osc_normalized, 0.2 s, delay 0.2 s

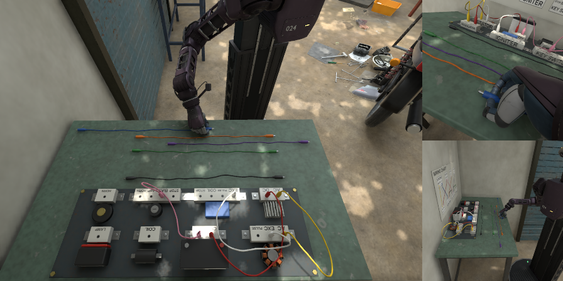R 241 -369 -4, 13 40 -91, 95 -31 0, 0, tips 15 29 89, 16 47 90, 5 37 60, -8 34 53, -18 33 48. Base. Camera 704 -507 636, -54 17 -83, 31 95 0

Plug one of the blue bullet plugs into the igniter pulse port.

[0.031, -0.003, 0.167, -0.096, -0.078, 0.099, 1.00, -0.003, -0.019, 0.020, -0.005, 0.014, 0.026, 0.000, 0.000, -0.008, 0.000, -0.001, -0.007, 0.005, 0.003, -0.007, 0.000, 0.000, 0.000]
